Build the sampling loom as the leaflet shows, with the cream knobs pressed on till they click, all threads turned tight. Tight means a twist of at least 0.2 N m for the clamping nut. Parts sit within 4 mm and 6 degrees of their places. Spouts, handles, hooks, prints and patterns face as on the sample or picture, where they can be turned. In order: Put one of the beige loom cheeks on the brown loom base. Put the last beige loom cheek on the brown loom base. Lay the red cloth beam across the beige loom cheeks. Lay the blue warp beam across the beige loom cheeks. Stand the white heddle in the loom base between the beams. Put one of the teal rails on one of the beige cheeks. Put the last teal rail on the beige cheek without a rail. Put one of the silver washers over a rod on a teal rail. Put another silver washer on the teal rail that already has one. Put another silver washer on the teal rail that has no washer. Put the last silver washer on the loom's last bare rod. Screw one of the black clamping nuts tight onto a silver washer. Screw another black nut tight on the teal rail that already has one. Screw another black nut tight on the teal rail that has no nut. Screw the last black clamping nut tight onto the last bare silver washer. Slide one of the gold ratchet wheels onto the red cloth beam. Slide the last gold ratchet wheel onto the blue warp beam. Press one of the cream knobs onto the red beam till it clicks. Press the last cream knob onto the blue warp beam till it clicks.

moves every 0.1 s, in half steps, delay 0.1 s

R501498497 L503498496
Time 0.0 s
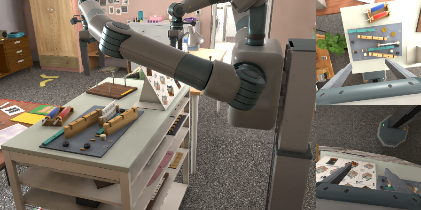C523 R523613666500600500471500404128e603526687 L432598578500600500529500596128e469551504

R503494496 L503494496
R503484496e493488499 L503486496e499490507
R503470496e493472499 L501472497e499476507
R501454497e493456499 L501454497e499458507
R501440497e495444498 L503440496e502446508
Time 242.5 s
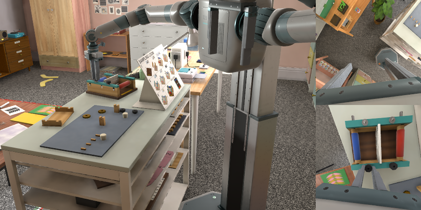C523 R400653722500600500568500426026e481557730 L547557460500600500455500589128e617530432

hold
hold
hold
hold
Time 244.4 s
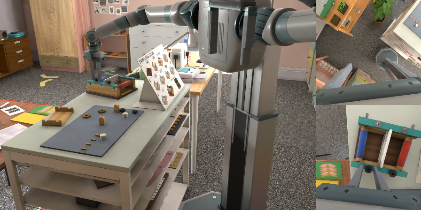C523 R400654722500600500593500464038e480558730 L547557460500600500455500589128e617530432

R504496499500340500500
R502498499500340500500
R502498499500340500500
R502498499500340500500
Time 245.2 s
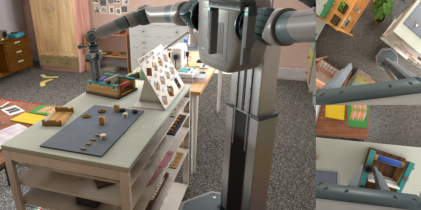C523 R400654722500600500526499596038e481558730 L547557460500600500455500589128e617530432

R502496499500340500500
R503496501500340500500
R503498501500340500500
R502498499500340500500
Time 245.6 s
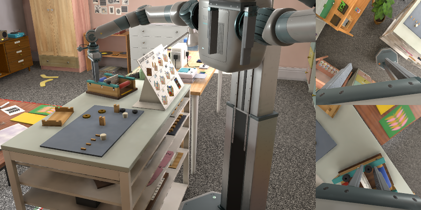C523 R400653722500600500446500584038e481558730 L547557460500600500455500589128e617530432

R502498499500340500500
R504498499500340500500
R504498499500340500500
R504498499500340500500
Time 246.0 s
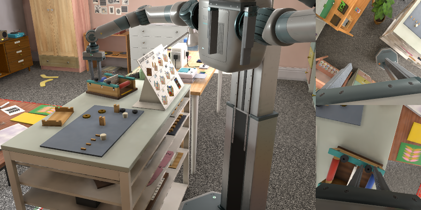C523 R400654722500600500401500516038e481558730 L547557460500600500455500589128e617530432

R502496499500340500500e495500498
R502496499500340500500
R503496501500340500500
R503498501500344500500
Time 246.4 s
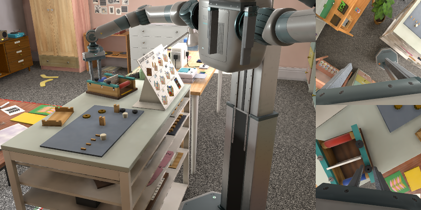C523 R400654722500600500422500437038e481558730 L547557460500600500455500589128e617530432

R503498501500376500500
R502498499500422500462
R502498499500498500500
R504498499502568499500
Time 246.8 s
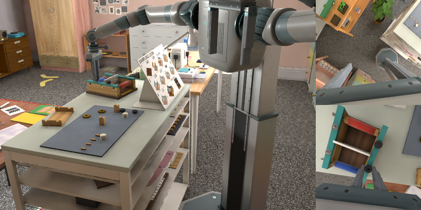C523 R400654722500600500473500404027e481558730 L547557460500600500455500589128e617530432

R504498499500620500500
R504498499500646500500
R504498499500656500500
R504498499500658500500
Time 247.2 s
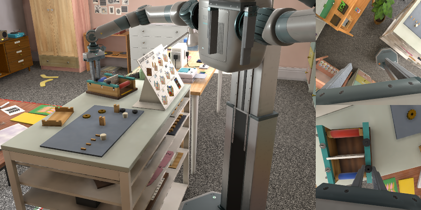C523 R400654722500600500425500434027e481558730 L547557460500600500455500589128e617530432

R504498499500660500500
R504498499500660500500
R504498499500660500500
R502498499500660500500e492498496
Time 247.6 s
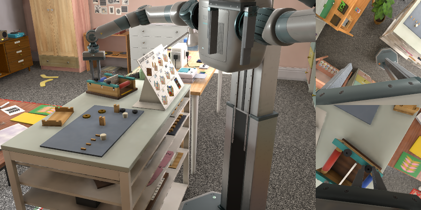C523 R400654722500600500401500511027e481558730 L547557460500600500455500589128e617530432

R502498499500660500500
R502498499500660500500
R502498499500660500500
R502498499500660500500
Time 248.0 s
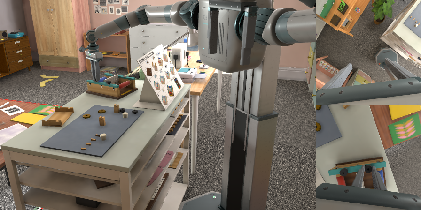C523 R400654722500600500441500581027e481558730 L547557460500600500455500589128e617530432

R502498499500660500500
R502498499500660500500
R502498499500660500500
R502498499500660500500
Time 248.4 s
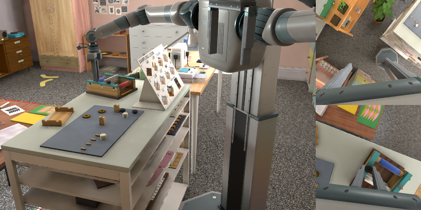C523 R400654722500600500521500598027e481558730 L547557460500600500455500589128e617530432

R502498499500660500500
R502498499500660500500
R502498499501660502500
R502498499501660502500
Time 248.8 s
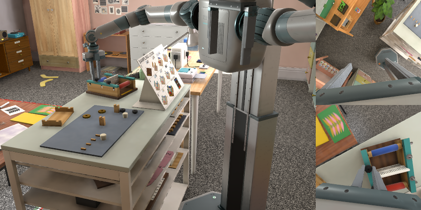C523 R400654722500600500587500550027e481558730 L547557460500600500455500589128e617530432

R502498499500660500500
R502498499500660500500
R502498499500660500500
R502498499500656500500
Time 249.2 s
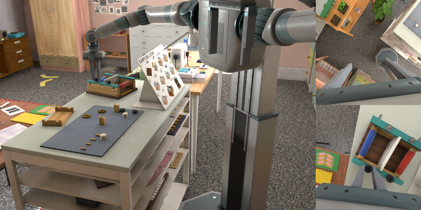C523 R400654722500600500595500469027e481558730 L547557460500600500455500589128e617530432

R502498499502624499500
R502498499502584499500
R504498499500544500500
hold
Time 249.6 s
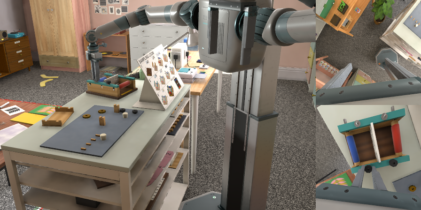C523 R400654722500600499559499419027e481558730 L547557460500600500455500589128e617530432

hold
hold
hold
R502498499502454499512
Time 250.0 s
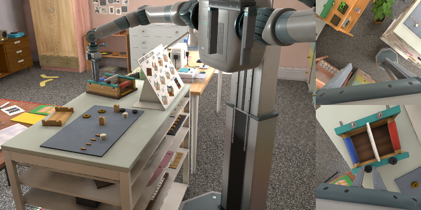C523 R400654722500600499554499416027e481558730 L547557460500600500455500589128e617530432

R502498499503408501500
R502496499503366501500
R503496501500350500500
R503496501500344500500
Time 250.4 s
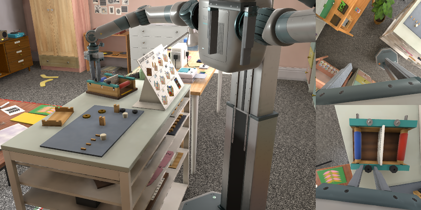C523 R400654722500600500585500448039e481558730 L547557460500600500455500589128e617530432

R503498501500342500500e495498498
R502498499500340500500
R502496499500340500500
R502496499500340500500
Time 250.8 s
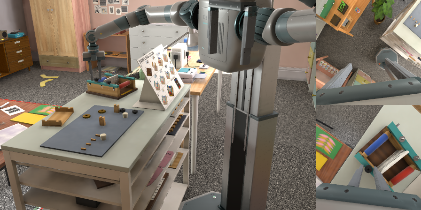C523 R400654722500600500596500527039e480558730 L547557460500600500455500589128e617530432

R503498501500340500500
R504498501500340500500
R503498501500340500500
R502496499500340500500
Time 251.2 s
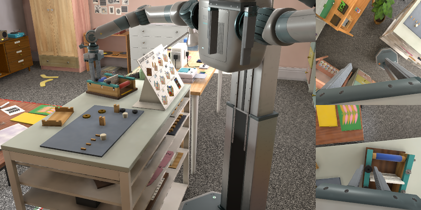C523 R400654722500600500544499590039e480558730 L547557460500600500455500589128e617530432

R502498499500340500500
R504498499500340500500
R504498499499340498500
R502496499499340498500
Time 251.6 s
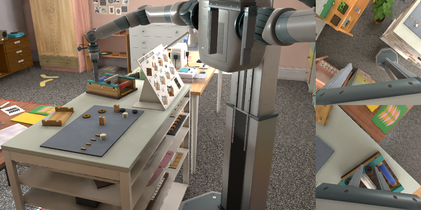C523 R400654722500600501463499593039e481558730 L547557460500600500455500589128e617530432

R502496499499340498500
R502498499498340501500
R502498499498340501500
R503498501500340500500
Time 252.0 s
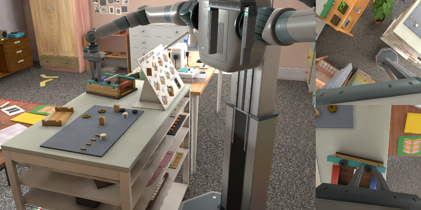C523 R400654722500600500406500534039e481558730 L547557460500600500455500589128e617530432

R502498499500340500500
R504498499500340500500
R504498499500340500500
R502496499500340500500e497496499
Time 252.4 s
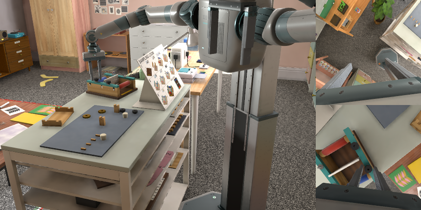C523 R400654722500600500412500453039e481559730 L547557460500600500455500589128e617530432

R503496501500346500500
R502496499500380500500
R503498501500428500461
R502498499500506500500
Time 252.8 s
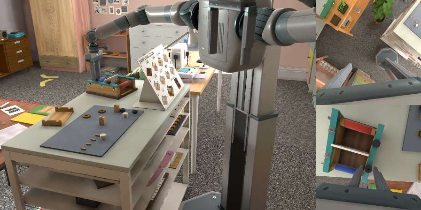C523 R400654722500600500467500406039e481558730 L547557460500600500455500589128e617530432

R504498499500574500500
R504498499500624500500
R504498499500648500500
R504498499500656500500
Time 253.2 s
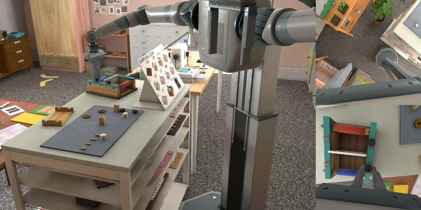C523 R400654722500600500438500421027e481558730 L547557460500600500455500589128e617530432

R504498499500658500500
R502498499500660500500
R502498499500660500500
R502498499500660500500
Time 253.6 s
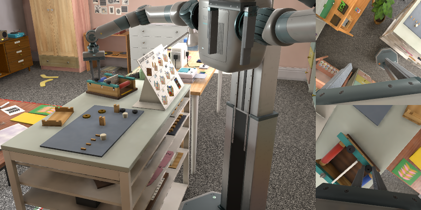C523 R400654722500600500400500492027e481558730 L547557460500600500455500589128e617530432

R502498499500660500500
R502498499500660500500
R502498499500660500500
R502498499500660500500
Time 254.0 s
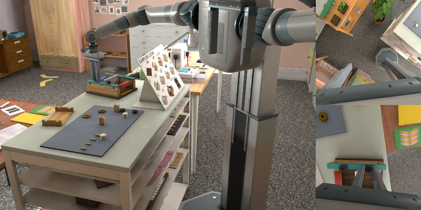C523 R400654722500600500427500569027e481558730 L547557460500600500455500589128e617530432

R502498499500660500500
R502498499500660500500
R502498499500660500500
R502498499500660500500e495496498
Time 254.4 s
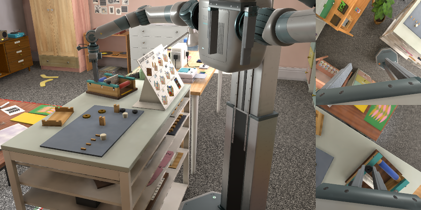C523 R400654722500600500502500600027e481559730 L547557460500600500455500589128e617530432

R502498499500660500500
R502498499500660500500
R502498499500660500500
R502498499500660500500
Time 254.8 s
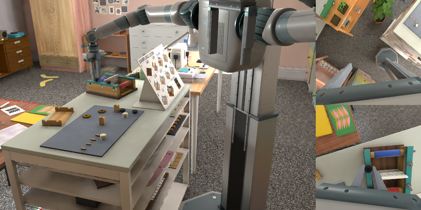C523 R400654722500600500576500565027e481558730 L547557460500600500455500589128e617530432

R503498501500660500500
R503498501500660500500
R503498501500660500500
R503498501500660500500
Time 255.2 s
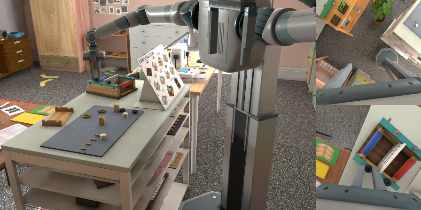C523 R400654722500600500599500487027e481558730 L547557460500600500455500589128e617530432

R503498501500654500500
R502498499500620500500
R502498499500580500500
hold
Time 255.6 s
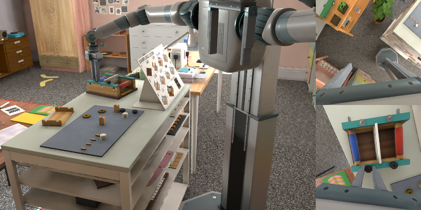C523 R400654722500600500564500423027e481558730 L547557460500600500455500589128e617530432

hold
hold
hold
hold
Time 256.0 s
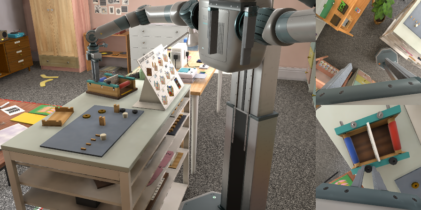C523 R400654722500600500554500416027e481558730 L547557460500600500455500589128e617530432

R503498501500454500511
R503498501500408500500
R504498501500368500500
R504498499500350500500
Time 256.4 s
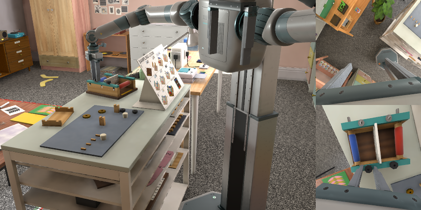C523 R400654722500600500574500432038e481558730 L547557460500600500455500589128e617530432

R504498499500344500500
R502498499500340500500
R502498499500340500500
R502496499500340500500
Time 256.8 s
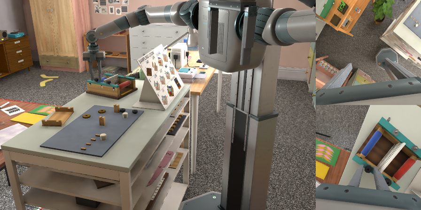C523 R400654722500600500600500507038e481558730 L547557460500600500455500589128e617530432

R502496499500340500500
R502496499500340500500
R502498499500340500500
R503498501500340500500
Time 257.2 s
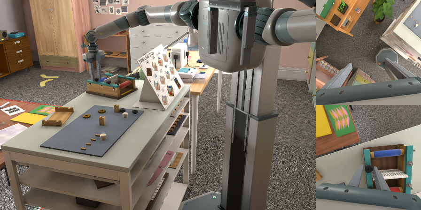C523 R400654722501600500562500579038e480559730 L547557460500600500455500589128e617530432

R503498501498340501500e497494499
R503498501498340501500
R502496499498340501500
R502496499500340500500
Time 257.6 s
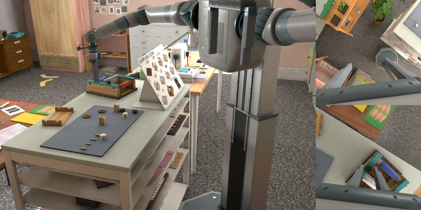C523 R400654722500600500483500598038e480558729 L547557460500600500455500589128e617530432

R504498499500340500500
R502498499500340500500
R504498499500340500500
R502498499500340500500
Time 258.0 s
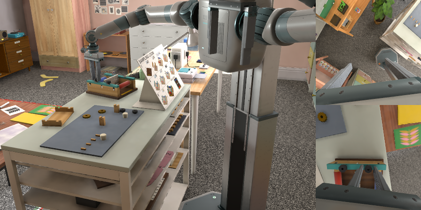C523 R400654722500600500415500553038e480558730 L547557460500600500455500589128e617530432

R504498499500340500500
R502496499500340500500
R502496499500340500500
R503496501500340500500
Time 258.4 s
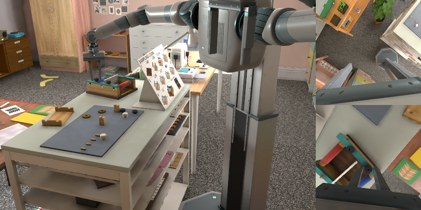C523 R400654722500600500404500473038e481558730 L547557460500600500455500589128e617530432

R504498501499340498500
R504498501499346498500
R502498499500380500500
R502498499500430500461
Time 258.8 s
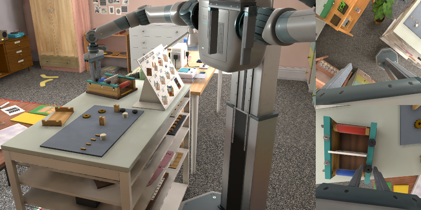C523 R401654722500600500455500411038e481558730 L547557460500600500455500589128e617530432

R502498499500506500500
R502496499500574500500
R502496499500624500500
R502498499500648500500
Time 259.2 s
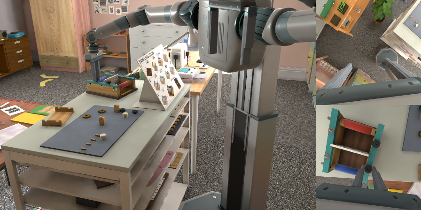C523 R400654722500600500454500411028e481558730 L547557460500600500455500589128e617530432

R502496499500656500500
R502496499500658500500
R502496499500660500500
R502496499500660500500
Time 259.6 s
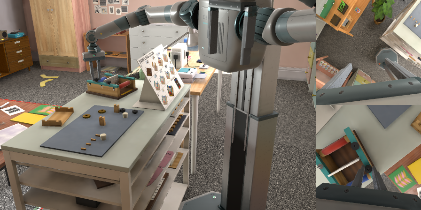C523 R400654722500600500404500472028e481559730 L547557460500600500455500589128e617530432

R502496499502660499500
R502498499502660499500
R502498499502660499500e497498497
R502498499502660499500
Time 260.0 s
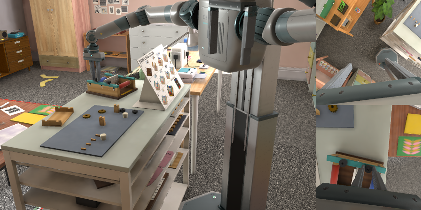C523 R400654722500600500415500552028e481559730 L547557460500600500455500589128e617530432

R502496499502660499500
R502496499502660499500
R502496499500660500500
R502496499500660500500
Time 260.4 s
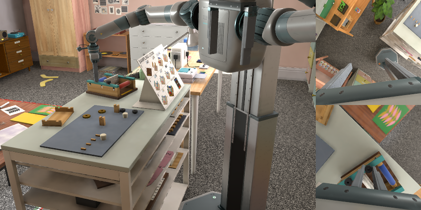C523 R400654722500600500482500598028e481558730 L547557460500600500455500589128e617530432

R502496499500660500500
R502496499500660500500
R502498499500660500500
R502498499500660500500
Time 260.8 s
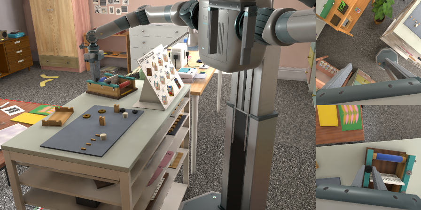C523 R400654722500600500561500579028e481558730 L547557460500600500455500589128e617530432

R502496499500660500500
R502496499500660500500
R502496499500660500500
R502496499500660500500
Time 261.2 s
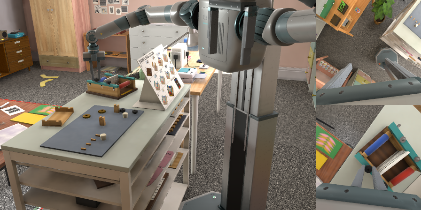C523 R400654722500600500600500508028e481558730 L547557460500600500455500589128e617530432

R502496499500660500500
R502496499500654500500
R502496499500620500500
R502496499500580500500
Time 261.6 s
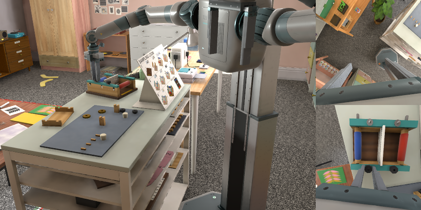C523 R400654722500600500574500432028e481559730 L547557460500600500455500589128e617530432

hold
hold
hold
hold
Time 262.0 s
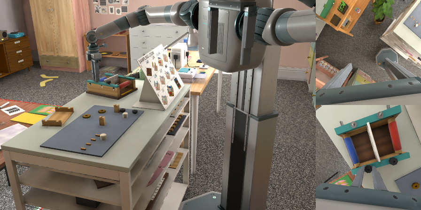C523 R400654722500600500554500416028e481559730 L547557460500600500455500589128e617530432

hold
R502496499500454500511
R502496499500406500500e495496498
R504498499500366500500
R504498499500348500500
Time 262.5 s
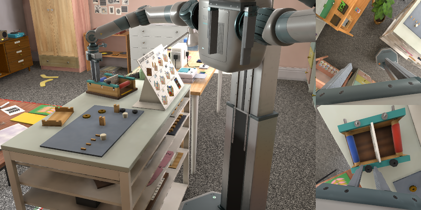C523 R400654722500600500567500426039e481559730 L547557460500600500455500589128e617530432

R504498501500344500500
R504498501500342500500
R503498501500340500500
R502498499500340500500
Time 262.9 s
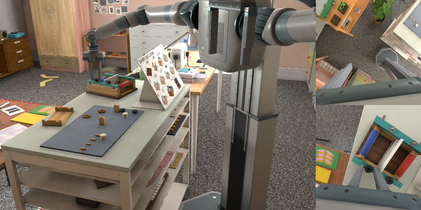C523 R400654722500600500600500496039e480558730 L547557460500600500455500589128e617530432

R502498499500340500500
R502498499500340500500
R502496499500340500500
R502496499500340500500
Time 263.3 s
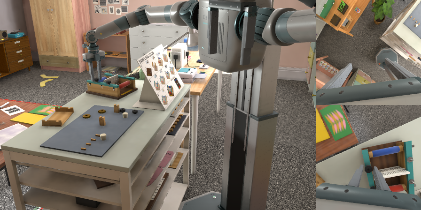C523 R400654722500600500570500572039e480558730 L547557460500600500455500589128e617530432

R502496499500340500500
R504498499500340500500
R504498501500340500500
R503498501500340500500
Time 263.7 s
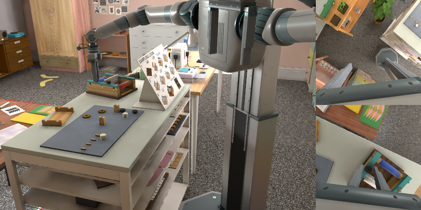C523 R400654722500600500493500600039e481558730 L547557460500600500455500589128e617530432

R503496501500340500500
R502496499500340500500
R502498499500340500500
R502498499500340500500
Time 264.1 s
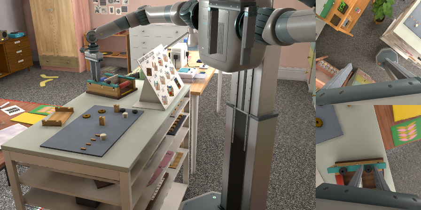C523 R400654722500600500421500562039e481558730 L547557460500600500455500589128e617530432

R502498499499340498500
R504498499499340498500
R504498499500340500500e493496498
R502498499500340500500
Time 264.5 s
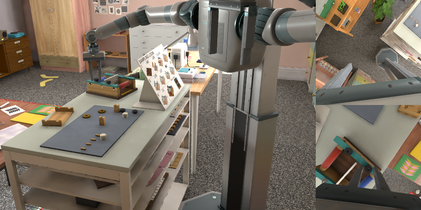C523 R400654722500600500401500483039e481559730 L547557460500600500455500589128e617530432

R502496499500340500500
R502496499500346500500
R504496499500380500500
R502498499500428500461
